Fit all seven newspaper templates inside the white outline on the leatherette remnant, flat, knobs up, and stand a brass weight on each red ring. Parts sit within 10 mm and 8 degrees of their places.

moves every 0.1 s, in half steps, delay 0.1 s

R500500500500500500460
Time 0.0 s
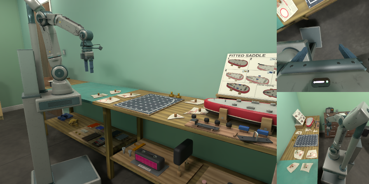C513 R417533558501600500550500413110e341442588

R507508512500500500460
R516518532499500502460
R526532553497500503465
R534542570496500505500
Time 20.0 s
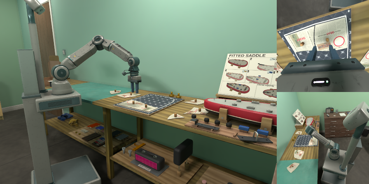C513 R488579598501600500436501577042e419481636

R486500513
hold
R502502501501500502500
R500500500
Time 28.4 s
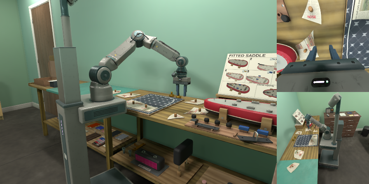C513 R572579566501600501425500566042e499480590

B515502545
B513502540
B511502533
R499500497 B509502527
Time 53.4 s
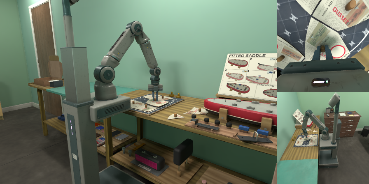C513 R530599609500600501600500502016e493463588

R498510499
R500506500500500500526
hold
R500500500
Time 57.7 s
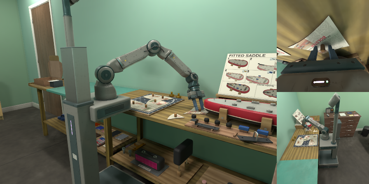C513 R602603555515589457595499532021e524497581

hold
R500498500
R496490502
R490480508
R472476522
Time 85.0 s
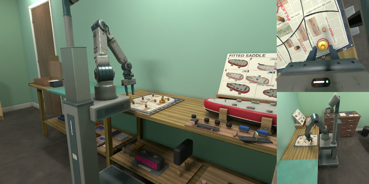C513 R480586614510598483414500449042e429458605

R501410498
R501424498
R501442498e488480448
R501468498e489492473
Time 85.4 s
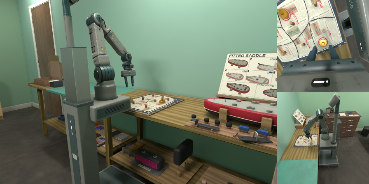C513 R480569614510598483414500449042e425450588

Re496498492
R500500500
hold
hold
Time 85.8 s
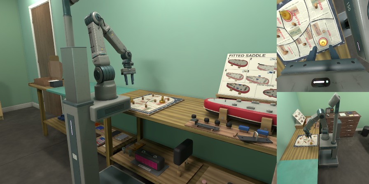C513 R480567614510598483414500449042e424448585

hold
hold
hold
hold
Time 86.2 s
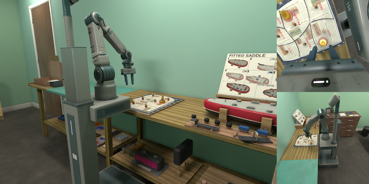C513 R480567614510598483414500449042e424448585

hold
hold
hold
hold
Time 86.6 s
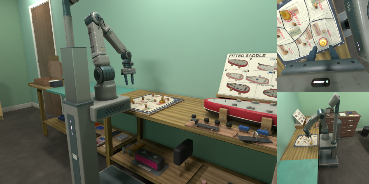C513 R480567614510598483414500449042e424448585

done
